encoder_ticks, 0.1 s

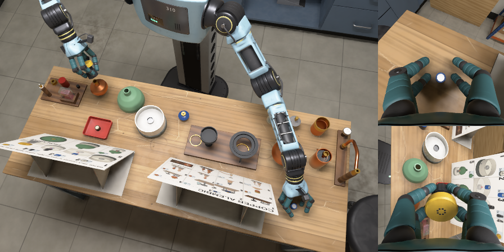R joints 85 83 -70 133 -75 67 -150, 408 -181 261, 29 49 -82, 87 22 44, 17, tips 19 -16 130, 19 17 130, -19 17 130, -19 -16 131. L joints 21 45 16 55 29 -51 96, 519 716 34, 51 42 -75, 64 -77 0, 42, tips 19 29 131, 19 -29 131, -19 -29 131, -19 29 131. Torso joints 635. Base. Camera 800 476 1214, -33 -21 -92, -43 90 -5
3011,2987,1254,3558,1192,2806,346,17,19,-16,130,19,17,130,-19,17,130,-19,-16,131,2286,2563,2231,2671,2374,1466,3141,42,19,29,131,19,-29,131,-19,-29,131,-19,29,131,635,0,0,2048

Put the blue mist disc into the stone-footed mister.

3011,2987,1254,3558,1192,2806,346,2,18,-6,126,22,1,124,-16,-1,123,-16,2,123,2287,2561,2230,2667,2373,1469,3141,42,19,29,131,19,-30,131,-19,-29,131,-19,29,131,635,0,0,2048
